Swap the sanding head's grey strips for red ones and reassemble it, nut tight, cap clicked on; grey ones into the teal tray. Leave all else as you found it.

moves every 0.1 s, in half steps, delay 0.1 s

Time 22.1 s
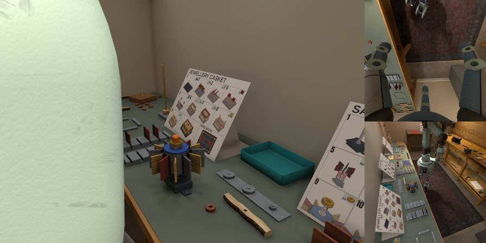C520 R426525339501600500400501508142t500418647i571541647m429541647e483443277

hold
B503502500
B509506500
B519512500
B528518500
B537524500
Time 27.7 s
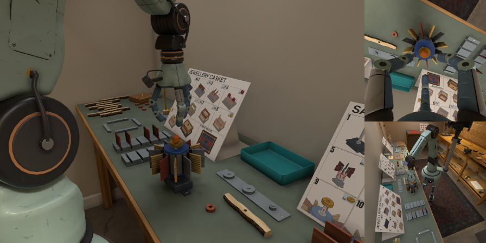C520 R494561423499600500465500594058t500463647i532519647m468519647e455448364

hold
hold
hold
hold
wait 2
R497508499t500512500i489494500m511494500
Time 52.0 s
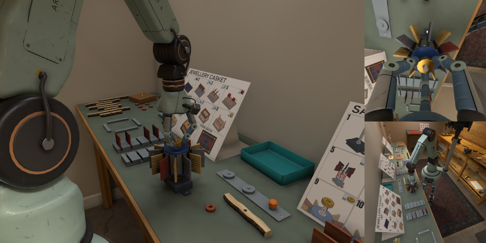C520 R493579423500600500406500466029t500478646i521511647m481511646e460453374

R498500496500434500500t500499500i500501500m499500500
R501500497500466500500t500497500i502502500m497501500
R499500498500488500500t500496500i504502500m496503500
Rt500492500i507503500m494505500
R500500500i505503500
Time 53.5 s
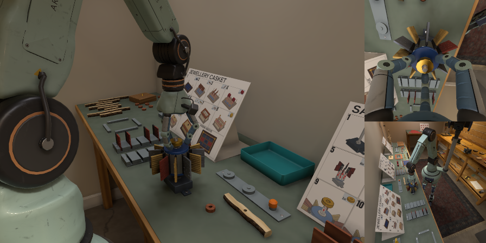C520 R493579422500600500401500514047t500468647i527516647m473516647e460452373

R500500500500616500500
R500500500500616500500
R500500500500616500500
R500500500500616500500
R500500500501616502500
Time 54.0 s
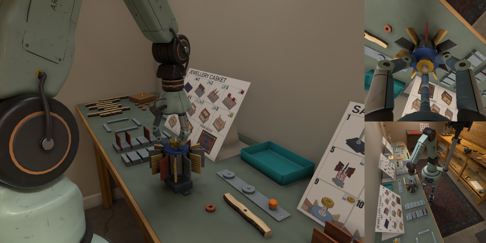C520 R493578422500600500468500595047t500468647i527516647m473516647e460452373

R500500500501614502500
R500500500500616500500
R500500500500616500500
R500500500500616500500
R500500500500616500500
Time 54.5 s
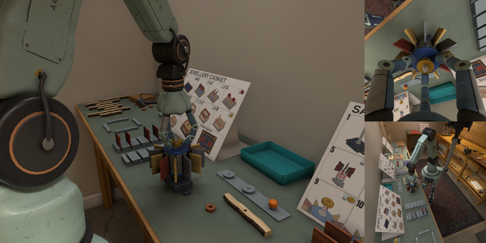C520 R493578422500600500569500572047t500468647i527516647m473516647e460452373

R500500500500616500500
R500500500501616502500
R500500500501618502500
R500500500500616500500
R500500500500614500500
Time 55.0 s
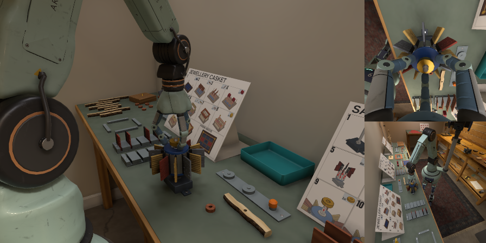C520 R493578422500600500596500471047t500468647i527516647m473516647e460453374

R500500500500614500500
R500500500500610500500t500506500i495497500m504498500
R500500500500592500500
R500500500500566500500t500506500i495497500m504498500
R500500500500536500500t500506500i495497500m504498500
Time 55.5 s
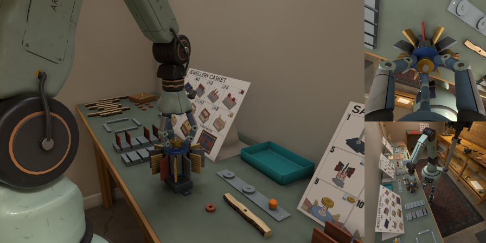C520 R493579422500600500530500405039t500474647i524514647m476514647e460452373

Rt500506500i495497500m504498500
Rt500501499i499499499m504498500
R499500498500494500500t500500499m502499500
R499500498500474500500t500511496i488493495m510494496
R500500500500450500500t500520492i477487489m519489490
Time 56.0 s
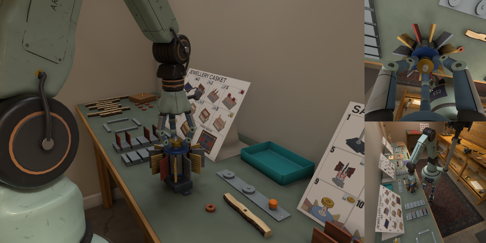C520 R493578422500600500524500403034t500475647i523513647m479512647e460452373

R500500500500420500500t500525488i471483483m525486484
R500498500499396498500t500518492i480486489m518489490
R499498498499386498500t500518492i480485489m518489490
R499498498500384500500t500520491i478483487m521488488
R500498500500384500500t500522489i475482484m523486486
